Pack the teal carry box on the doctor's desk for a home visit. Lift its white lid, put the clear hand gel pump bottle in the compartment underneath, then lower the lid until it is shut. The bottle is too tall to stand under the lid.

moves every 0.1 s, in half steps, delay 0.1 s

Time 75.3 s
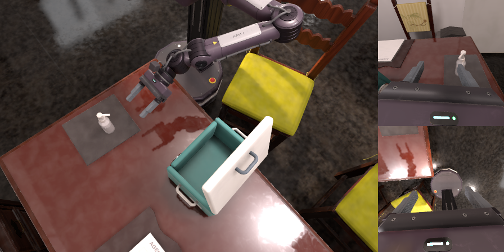C568 R446657440500600500437500577110e433594515 L456698347431536438438514577082e580649399

L419566549495486525503
L431568534495490522500
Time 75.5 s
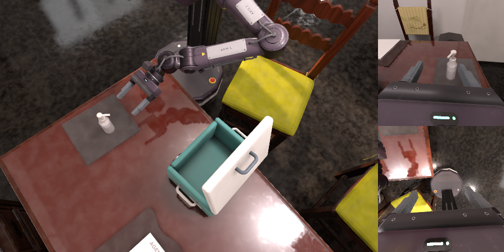C568 R446657440500600500437500577110e433594515 L449704352430530435434510575082e574663393

L445568515494494521500
L460560498494498516500
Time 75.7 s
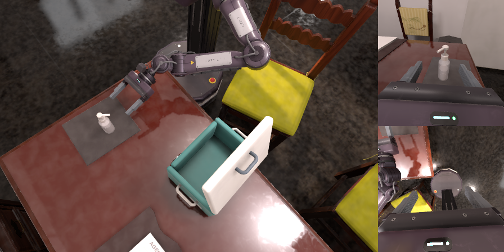C568 R446657440500600500437500577110e433594515 L439714356431522431430504572085e565679391

L473552489496500512500
L484534487497502509500
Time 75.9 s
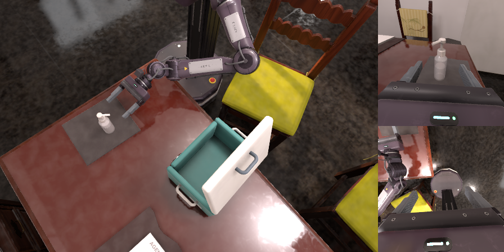C568 R446657440500600500437500577110e433594515 L435721355430517430430501571085e559689392

L491520494
hold
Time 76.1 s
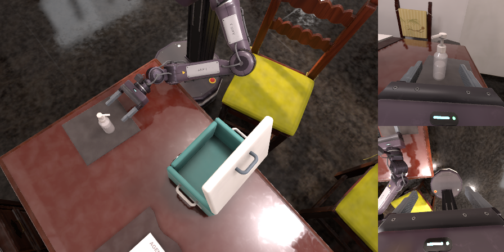C568 R446657440500600500437500577110e433594515 L433725353429514431430500572085e556693393

L499500503
hold
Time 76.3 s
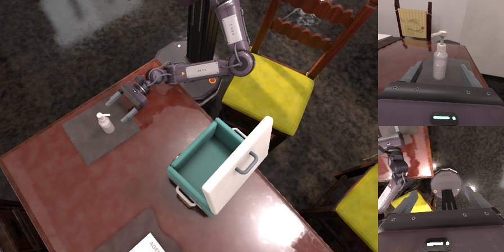C568 R446657440500600500437500577110e433594515 L433725353429514431430500572085e556694393

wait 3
L502496499
L501496497
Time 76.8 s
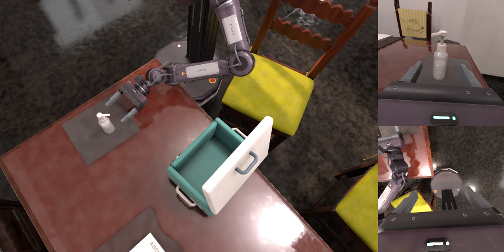C568 R446657440500600500437500577110e433594515 L433725353429514431430500572085e556694393

hold
hold
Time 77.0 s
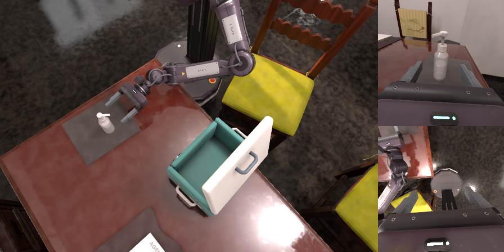C568 R446657440500600500437500577110e433594515 L433725353429514431430500572085e556694393

hold
L491508497498500501484
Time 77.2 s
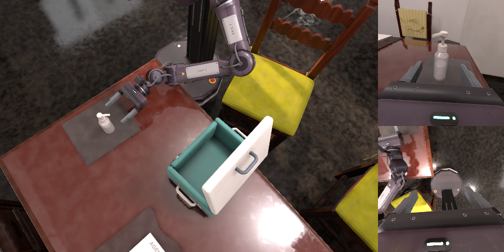C568 R446657440500600500437500577110e433594515 L433725353429514431430500572085e556694393

L480516484498500501480
L468520473500500500500
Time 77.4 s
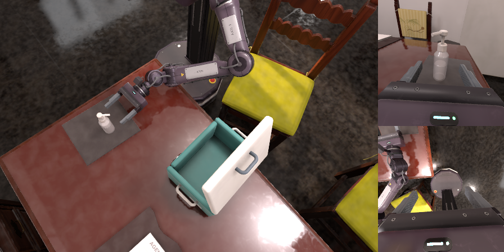C568 R446657440500600500437500577110e433594515 L432727352429514431430500572085e555695394

L461518466500500500479
L465514468
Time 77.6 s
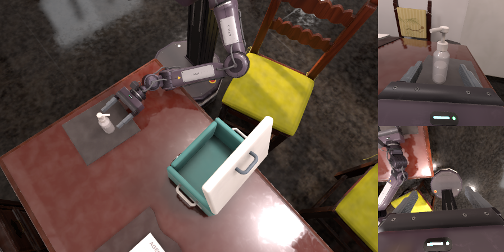C568 R446657440500600500437500577110e433594515 L429729349429514431430500572085e552697394

L475506476
L489500491
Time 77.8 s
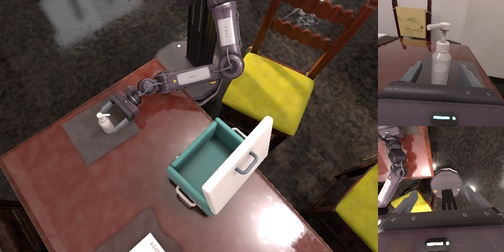C568 R446657440500600500437500577110e433594515 L424731344429513431430500572078e547699394

L497496499
hold
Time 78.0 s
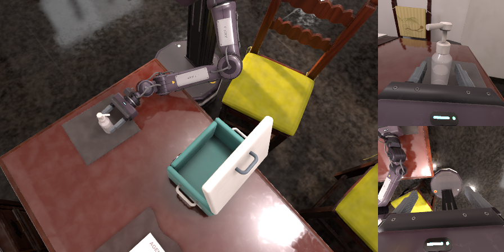C568 R446657440500600500437500577110e433594515 L423731343429513431430500572064e546700394

L499498503500500500460
L499500503500500500460
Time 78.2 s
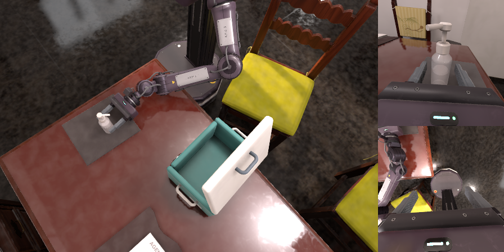C568 R446657440500600500437500577110e433594515 L423731343429514431430500572057e546700394

L499498503500500500460
L501498504500500500490
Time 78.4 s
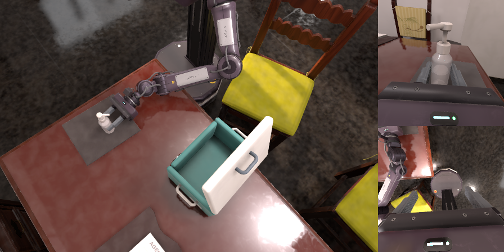C568 R446657440500600500437500577110e433594515 L423731343429513431430500571041e546700394

L501498504500500500490
L502498503500500500490
hold
hold
L499498503
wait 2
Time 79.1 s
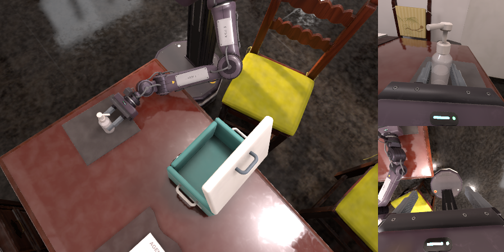C568 R446657440500600500437500577110e433594515 L423731343429514431430500571041e546700394

L499488503
L502474503
